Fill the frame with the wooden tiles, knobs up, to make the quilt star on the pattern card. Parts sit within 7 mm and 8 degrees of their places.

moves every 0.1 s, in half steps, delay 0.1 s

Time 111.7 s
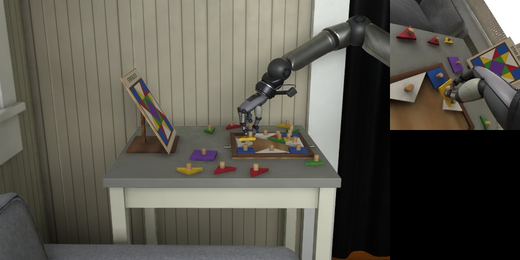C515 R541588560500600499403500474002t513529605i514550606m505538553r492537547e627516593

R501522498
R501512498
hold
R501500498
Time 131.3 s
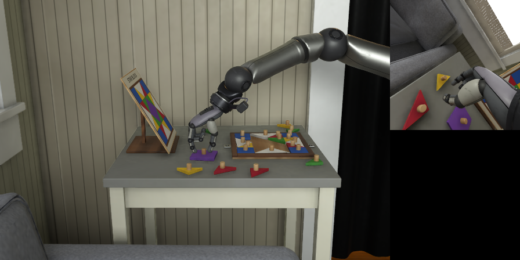C515 R503587519500600499400500495015t512520604i512559605m505537562r492534555e594526550

R472522483501512503500
R488518493
R496512499
R500504500500502500500
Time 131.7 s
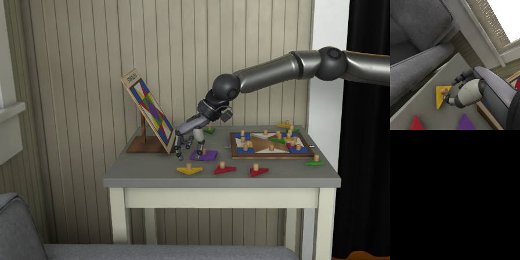C515 R497591516500600500400500503015t512520604i512559605m505537562r492534555e591536539

hold
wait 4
R502498501
R502496501
hold
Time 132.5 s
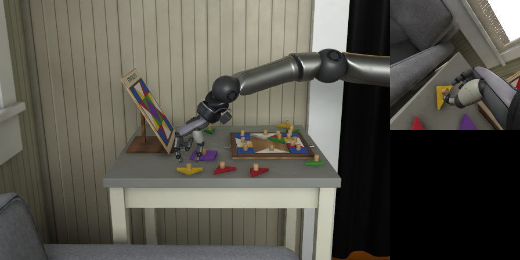C515 R497592516500600500400500504015t512520604i512559605m505537562r492534555e591537539

hold
hold
R501512498t500504500i500495500
R501524498i500494500
R501528498t500504500i500494500
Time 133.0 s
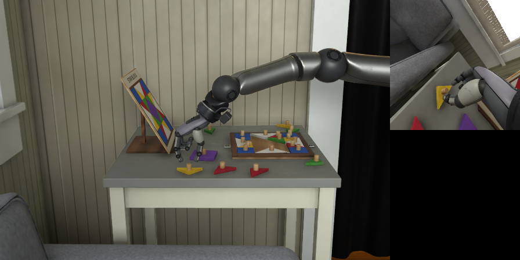C515 R496592516500600500400500504014t513521604i512558606m505537562r492534555e591537539

R500520500t500504500i501494500
Ri501494500
R503502499t500504500i501494500
Rt500504500i501494500
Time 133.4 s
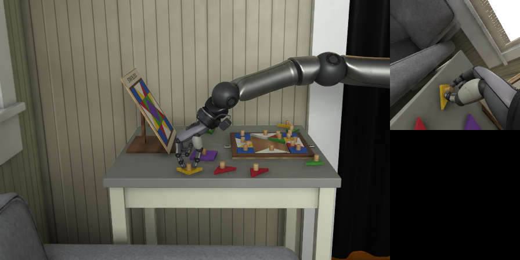C515 R496596516500600500400500504005t513526604i513550606m505537562r492534555e590539539

Rt500501500i500497499
Rt501504498i501493497r500500499
R502496501t501508497i502490496m500500497r500500497
R502484501t501509497i502492497
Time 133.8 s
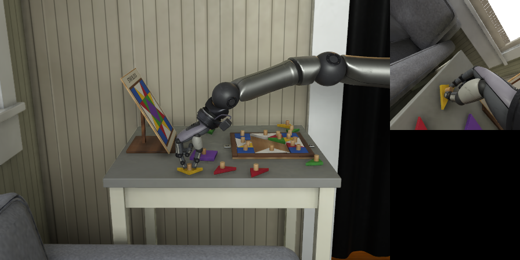C515 R496596516500600500400500504004t513526605i513548606m505537562r492534555e590539539

R502468501t501510498
R508454507500506500500t501509498i501492497m500500497r500500498
R518450520500514500500r500500498
R538454546500522500500m500500497r500500498e521420553
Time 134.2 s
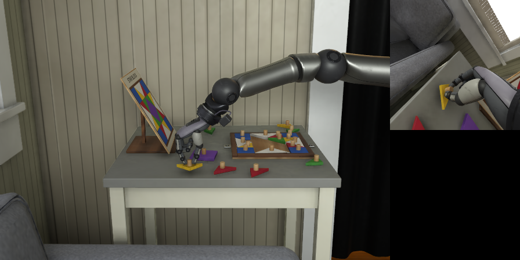C515 R497592516500600500400500505003t513527604i514548605m505537559r492534552e591536539

R556462572500528500500e534404570
R573472595500532500500m500500498r500500498e545398579
R586482609500534500500e555400576
R592490615500534500500m500500498r500501498e562410570
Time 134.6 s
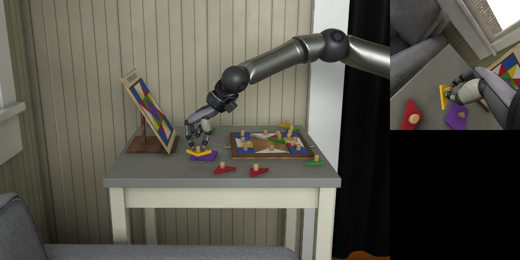C515 R506585528499600500402499521003t513527604i514548605m505537555r492534550e598518552

R595496618501532498500
R595500618501532498500
R595500618501534498500m500501498r500501499
R595500618501534498500e565448548
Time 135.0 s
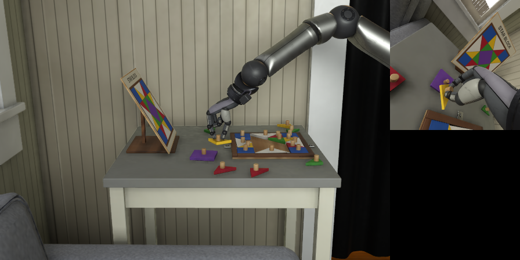C515 R519585545499600500407499537003t513527604i514548605m505537554r492535548e606508560

R595498618501534498500e567456550
R593498618500532500500
R592500615500532500500
R583502603500532500500
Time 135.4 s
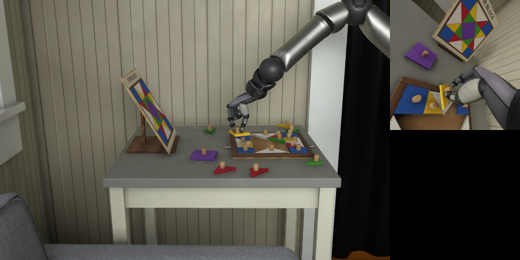C515 R534585565499600500416499554003t513527604i514548605m505538552r492536547e616500567

R573506591501532498500e545484529
R552512566501530498500
R535522543501524498500
R518528521501516498500
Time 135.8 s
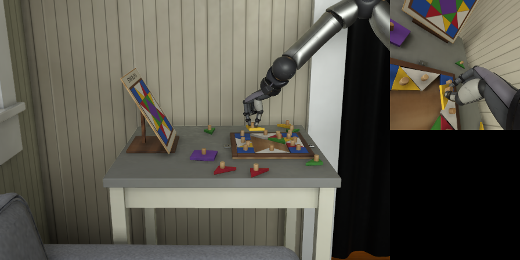C515 R547586582499600500428500569003t513527604i514548605m505538552r492536547e625497573

R508532507
R502522501
R501512498
hold
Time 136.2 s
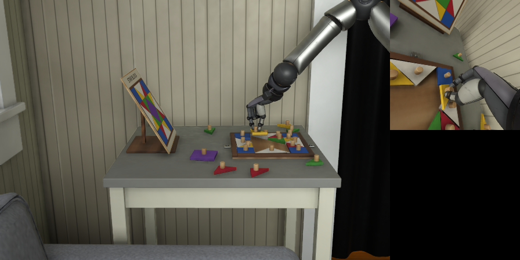C515 R549590584500600500431500573003t513527604i514548605m505538552r492536547e623498572

hold
hold
hold
Rt502509497r499501499
hold
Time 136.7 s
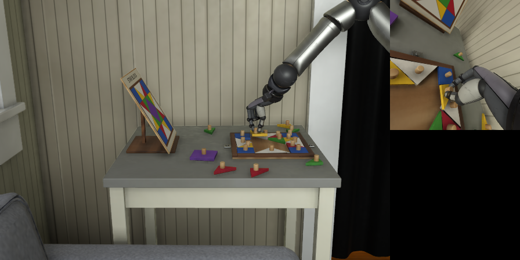C515 R549591584500600500431500573003t513527604i514548605m505538552r492536547e622498572

R499498497
hold
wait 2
R501504496500504500500
R501512498500506500500
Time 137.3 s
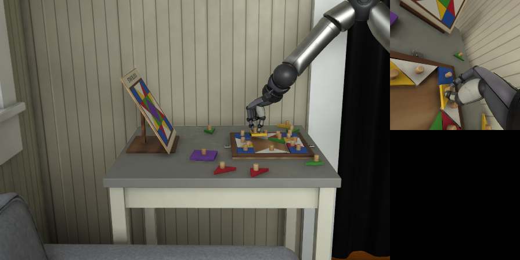C515 R549591584500600500431500573003t513527604i514548605m505538552r491536546e622498572

R499518502500506500500
R497518508
R497512508
hold
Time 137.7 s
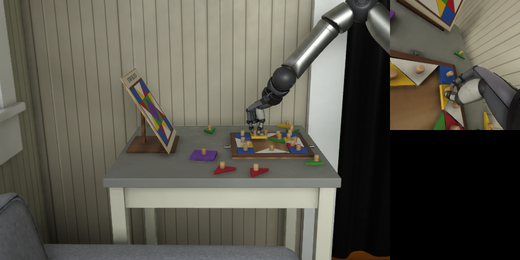C515 R548594584500600500434500575003t513527604i514548605m505538552r491536546e620499571

hold
hold
Rt501506498i500494498
R501496498t500502500i500498500
Rt500499500i500501500
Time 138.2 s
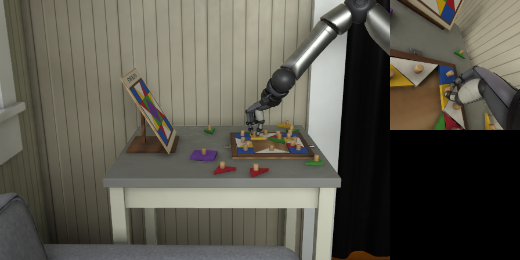C515 R548594585500600500434500575004t513527604i514548605m505538552r491536546e620500572

R501492498t500498500i500502500
R501482498t500497500i500503500
R500470496t500496500i500504500
R492464482500492500500t500494500i500509500m500499504r500499504
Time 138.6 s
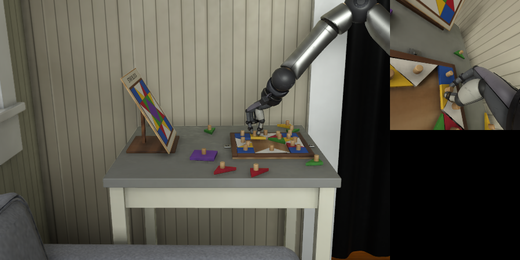C515 R548593585500600500434500575007t513524604i514551606m505538552r491536546e621499572

R484466462500484500500t500496500i499507499
R472470432500478500500i499505500m500498507r501499504e497494486
R460476406502474501500i499502500m500499506r501499504e484498475
R451484386500472500500m500500505r500499504e470504465
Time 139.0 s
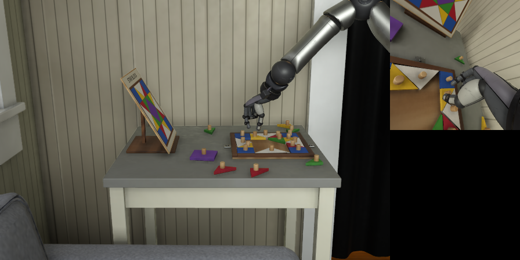C515 R545588578500600500427500569015t513520604i513558605m505536558r491535551e621497570

R447492374500470500500r500499504e461510456
R446498369500470500500m500500502e456514452
R445500367500470500500m500500501e455518449
R444498368499470502500e453522448
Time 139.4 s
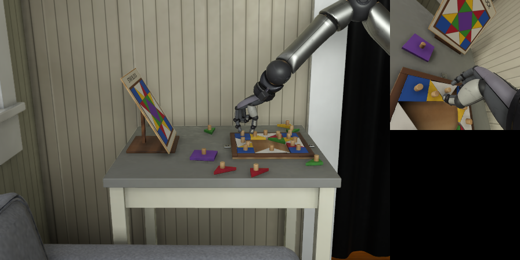C515 R537586561500600500418500558015t513520604i513559606m505536561r492534555e616499564

R444498368499470502500e453528448
R444498368499470502500e453532448
R446500369500470500500e453538448
R450502377500470500500e456542452
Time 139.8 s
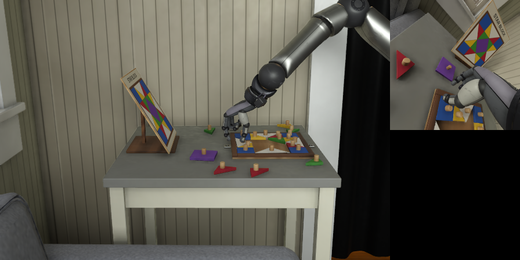C515 R528586540500600500410500543015t513520604i513559606m506536562r492534555e608503556

R455506392498472499500
R465514417497474501500
R477520442499478502500
R488524468499484502500
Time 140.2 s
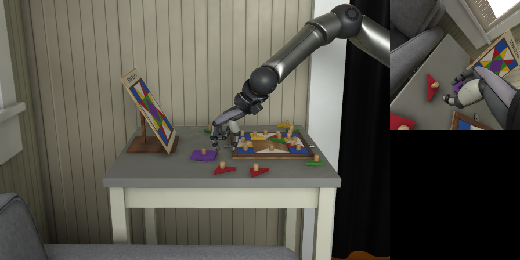C515 R519588520500600500404500526015t513520604i513559606m506536562r492534555e601511547

R495520485
R500512496
hold
hold
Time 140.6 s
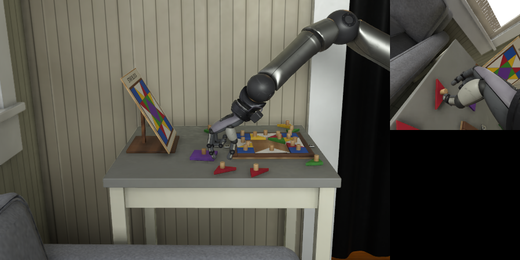C515 R518591518500600500402500521015t513520604i513559606m506536562r492534555e600512547

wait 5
R502500501
hold
hold
hold
R501512496t500504500i500495500
R501526496i500494500
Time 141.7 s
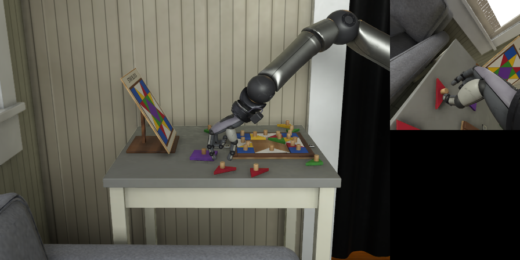C515 R518591518500600500402500521015t513520604i513559606m506536562r492534555e600512547

R501528496t499504500i500494500
R503520499t499504500i500494500
Ri501494500
Rt500503500i501494500
